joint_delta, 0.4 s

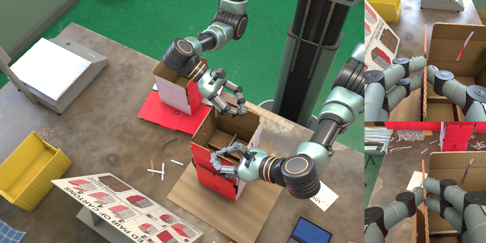R joints 16 -2 103 61 -103 22, 487 -23 340, 2 87 -49, 100 1 6, 0, tips 0 -7 144, 12 6 146, -12 5 145. L joints 47 -4 53 57 -93 12, 646 -4 339, 0 -86 -50, -100 -2 2, 0, tips 0 7 144, 12 -7 145, -12 -6 146. Torso joints 928. Base. Camera 959 199 1151, -37 -36 -85, -55 83 -12

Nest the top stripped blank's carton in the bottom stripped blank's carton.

R542569529589480577500t500529481i500474485m500477487 L521464538479487562501t500471480i500523487m500524486 B500500500
